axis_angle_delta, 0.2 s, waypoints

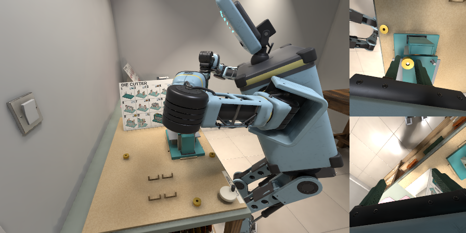R 383 -202 1041, 0 0 -100, 0 100 0, 110. L 356 178 980, 1 0 -100, 95 32 1, 35. Base. Camera 188 816 1359, 33 -84 -43, -93 -36 -3

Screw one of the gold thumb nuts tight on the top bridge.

right position: 0.0 0.0 0.0
left position: 0.0 0.0 0.1; rotation: -0.01 0.00 1.00 28.6
base: 0.0 0.0 0.0
